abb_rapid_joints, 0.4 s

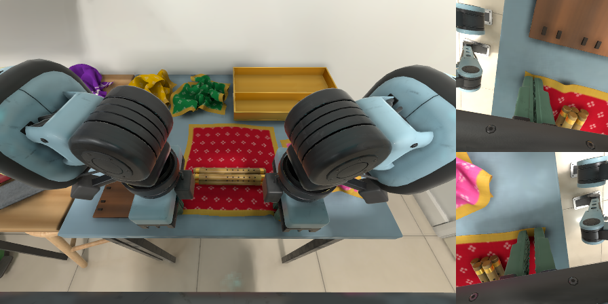R joints 121 32 -81 134 89 -98 12, 363 -97 13, 0 1 -100, -100 0 0, 9. L joints 124 32 -84 133 89 -95 11, 368 96 13, 1 -1 -100, 100 0 1, 1. Torso joints 216. Base. Head 0 54. Camera 244 0 363, 58 0 -81, 0 -100 0
T_ROB_R: MoveAbsJ [121.0,31.8,-81.0,134.1,88.8,-97.6,11.8], vmax, fine, tool0;
T_ROB_R: g_MoveTo 8.7;
T_ROB_L: MoveAbsJ [123.8,32.1,-83.6,133.3,89.3,-95.1,11.2], vmax, fine, tool0;
T_ROB_L: g_MoveTo 0.7;
Set_torso [216.2];
Set_base [0.0,0.0,0.0];
Set_head [0.1,54.4];

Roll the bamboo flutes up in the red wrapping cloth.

T_ROB_R: MoveAbsJ [120.7,31.8,-81.2,134.8,88.8,-97.6,12.6], vmax, fine, tool0;
T_ROB_R: g_MoveTo 6.9;
T_ROB_L: MoveAbsJ [123.5,32.1,-83.8,134.1,89.2,-95.1,11.9], vmax, fine, tool0;
T_ROB_L: g_MoveTo 5.2;
